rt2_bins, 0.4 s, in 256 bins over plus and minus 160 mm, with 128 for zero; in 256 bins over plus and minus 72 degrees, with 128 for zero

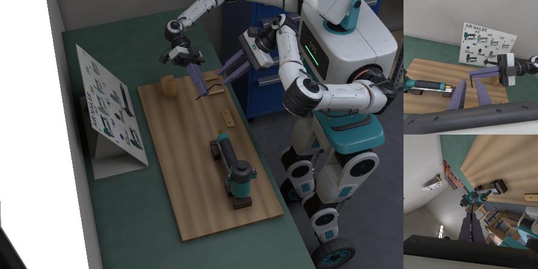R 502 -47 235, -15 94 -31, -70 -32 -63, 3. L 437 -30 300, 69 -13 -71, 15 -94 31, 28. Base. Camera 817 1167 1487, -16 -63 -76, -96 27 -3

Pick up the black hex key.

0 128 128 128 128 128 128 255 149 124 107 128 128 128 200 128 128 128
